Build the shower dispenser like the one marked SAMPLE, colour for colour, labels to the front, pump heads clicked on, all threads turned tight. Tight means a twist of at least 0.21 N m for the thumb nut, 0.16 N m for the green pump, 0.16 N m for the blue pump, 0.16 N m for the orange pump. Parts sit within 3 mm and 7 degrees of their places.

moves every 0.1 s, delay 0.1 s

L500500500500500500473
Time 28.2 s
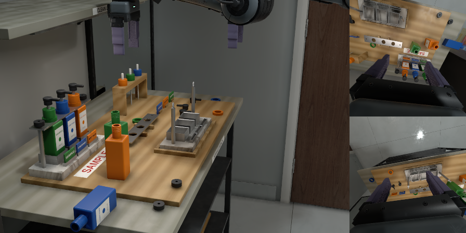C520 R547571604500600500471500404094e637533605 L467566559500600500471500404094e540528509

L501501499501497503500
L503503498503493508500
L507508496505489514500
L510511494508485520500
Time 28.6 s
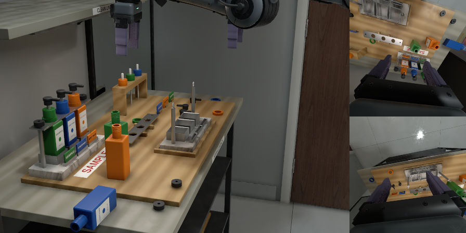C520 R547571604500600500471500404094e637533605 L468567559491600503478501402077e543530506

L514513491511482522500
L519515490513481521500
L523519490517482519500
L527522489522484515500
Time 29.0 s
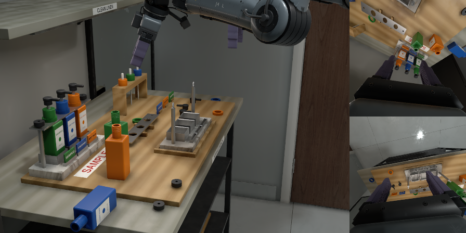C520 R547571604500600500471500404094e637533605 L475573555459590513503515401067e554535484

L529523490526487508500e574502480
L529523491529489502500e583498496
L525521491526492497500
L519517493519496494500
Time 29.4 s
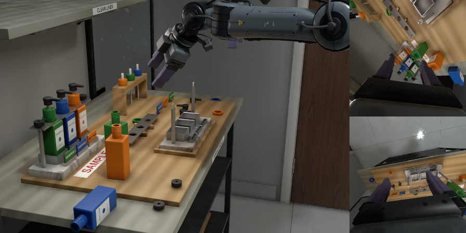C520 R548571604500600500471500404094e637533605 L488584550447577536519552417067e582536472

L514513496515498493500
L514513496514499492500
L519518495515499487500
L524523493517498480500
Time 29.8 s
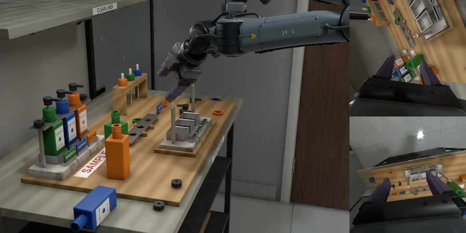C520 R547571604500600500471500404094e636533605 L495590548454572552529568432067e594534473

L529527492517498475500
L530528491514499472500
L529528491510499469500
L527528490507498468500
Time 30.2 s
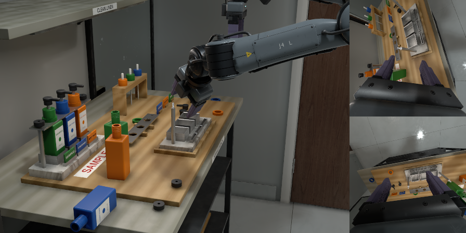C520 R547571604500600500471500404094e637533605 L507602544480571567558564449067e592534473

L527530490503497468500
L528531489499497468500
L527530489496496469500
L525529489494494472500
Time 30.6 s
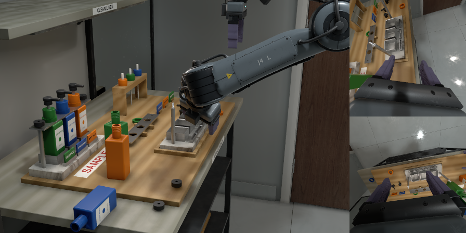C520 R547571604500600500471500404094e637533605 L521616539514571569586526456067e576537474

L520524491494493478500
L514517493495493485500
L508509496497495492500
L503504499
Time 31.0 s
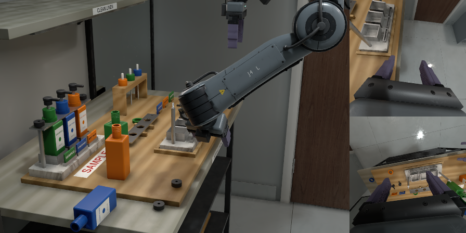C520 R547571604500600500471500404094e637533605 L527624536525571566593501463067e571537475

hold
L499500500500500500500
L500500500
hold
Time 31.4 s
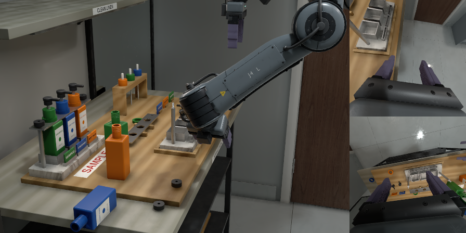C520 R547571604500600500471500404094e637533605 L528624536525571566593500464067e571537476

B501502500
B505508500
B511516500
B517525500
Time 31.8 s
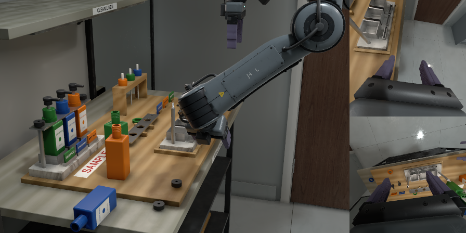C520 R546571603500600500471500404094e635533604 L526624535525571566593500464067e570537475

B522532500
B526538500
B529544499
B532549499
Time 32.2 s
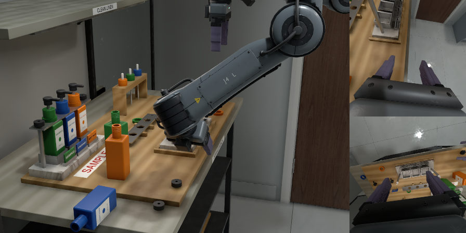C520 R532571591500600500471500404094e623533593 L512624523525571566593500464067e557537464

B535553500
B537555500
B538556500
B537556499
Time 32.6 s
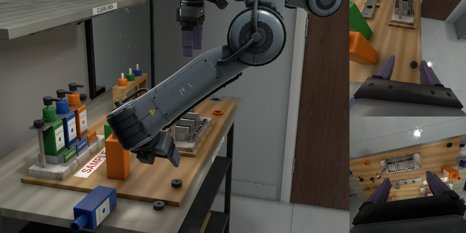C520 R507571571500600500471500404094e596533571 L487624503525571566593500464067e530537442

B536555499
B535552500
B533548500
B530544500
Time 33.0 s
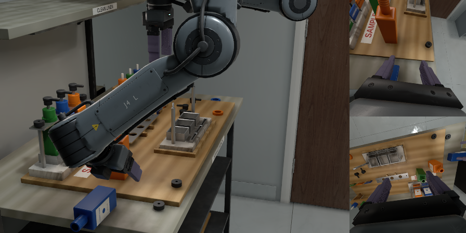C520 R488571555500600500471500404094e580533557 L468624487525571566593500464067e513537428

B526539500
B522533500
B517526500
B511518500
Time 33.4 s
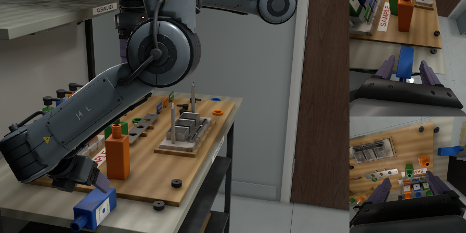C520 R472571542500600500471500404094e563533544 L452624474525571566593500464067e497537415

B506509500
hold
hold
hold
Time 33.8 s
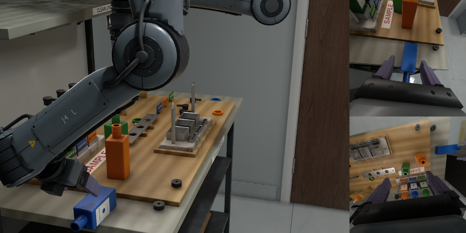C520 R469571540500600500471500404094e558533540 L449624472525571566593500464067e492537411

hold
hold
hold
L502510498
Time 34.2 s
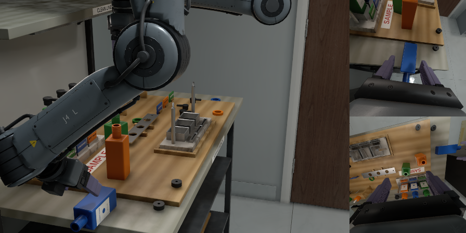C520 R470571540500600500471500404094e559533540 L449624472525571566593500464067e493537411

L503520497
L504525499
L505526503
L506524510
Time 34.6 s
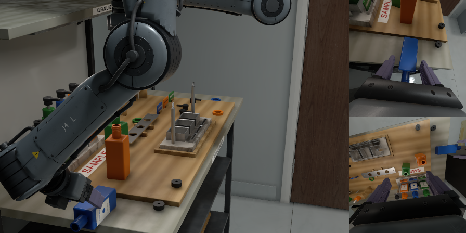C520 R469571540500600500471500404094e559533540 L451633471526570566593500464067e489537412

L507521516
L506517516
L505513511
L502507505
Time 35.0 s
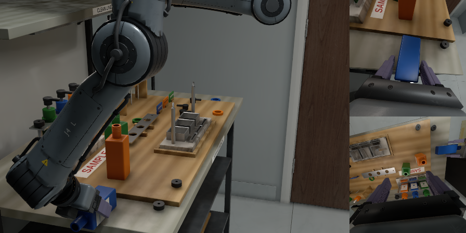C520 R470571540500600500471500404094e559533540 L454641477526570566593500464067e484537417

L500502502
hold
hold
L500500500500500500477
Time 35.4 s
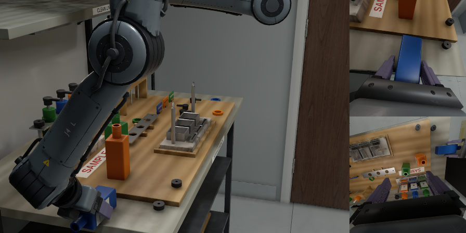C520 R469571540500600500471500404094e559533540 L454643478525571566593500464067e482537418

hold
hold
hold
hold
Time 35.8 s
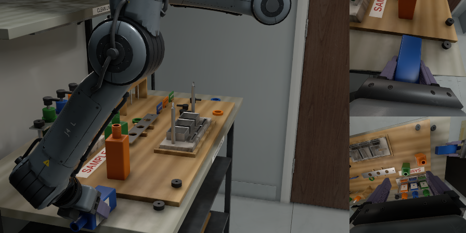C520 R470571540500600500471500404094e559533540 L454643478525571566593500464054e482537418

hold
L500498500
L500488500501503503500
L500479500502507507500
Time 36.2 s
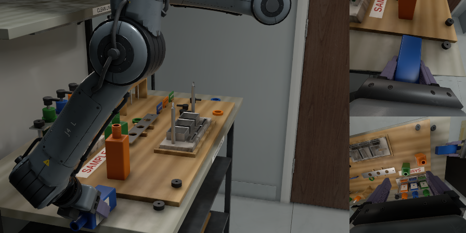C520 R469571540500600500471500404094e559533540 L454642478525571566593501463054e483537418

L501477500505514514500
L501478501508522520500
L502481502509525524500
L504483504510524525500
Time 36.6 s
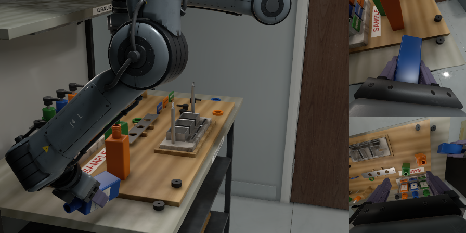C520 R470571540500600500471500404094e559533540 L454632479525571566578526442054e491537413

L508486509510523526500
L510487512509522528500
L513488515508520529500
L515490517507519530500
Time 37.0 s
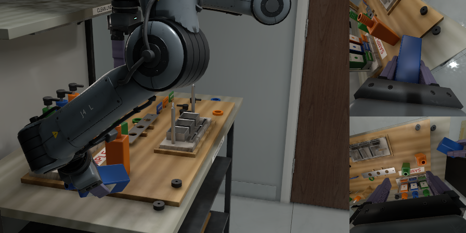C520 R469571540500600500471500404094e559533540 L458626483519571568536559428054e498536406

L517492519506519531500
L517493520504519531500
L518495521503518531500
L518497521501517532500
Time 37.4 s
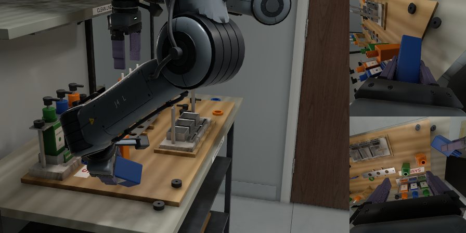C520 R470571540500600500471500404094e559533540 L465622491505571570484570430054e509534401

L519498521499517532500
L520500521498518532500
L518502520496518532500
L517505518494518531500
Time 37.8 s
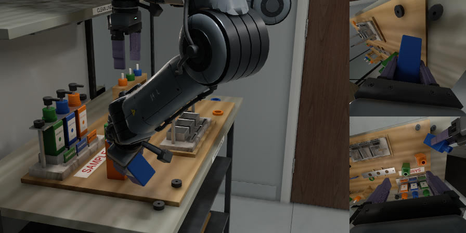C520 R470571540500600500471500404094e559533540 L474622501490571570436549441054e516531399

L515507516493520530500
L511509513492520528500
L506510508493516522500
L504509504496512514500
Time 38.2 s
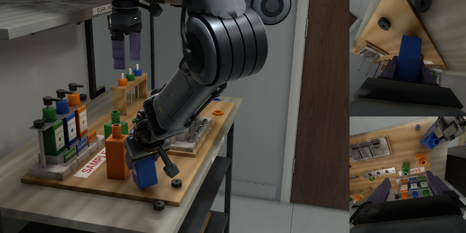C520 R469571540500600500471500404094e559533540 L479625507479571567408510461054e517532401

L501505501498507507500
hold
hold
hold
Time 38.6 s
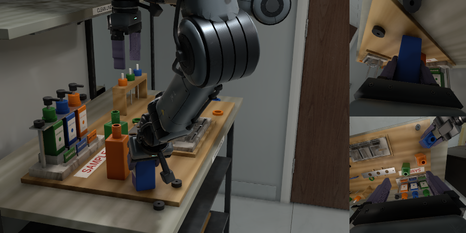C520 R469571540500600500471500404094e559533540 L480627508478571567405500469054e515533403

hold
L500501500
L500502500499500499500
L500503500
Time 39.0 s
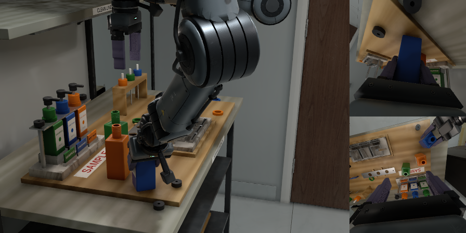C520 R470571540500600500471500404094e559533540 L480627508478571567405500469054e515533403

hold
L500502500
L500503501
hold
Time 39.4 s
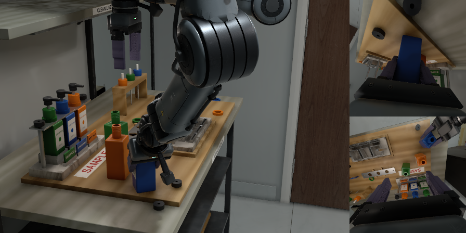C520 R470571540500600500471500404094e559533540 L480628507478571567405500469054e514533403

L500500501
hold
hold
hold
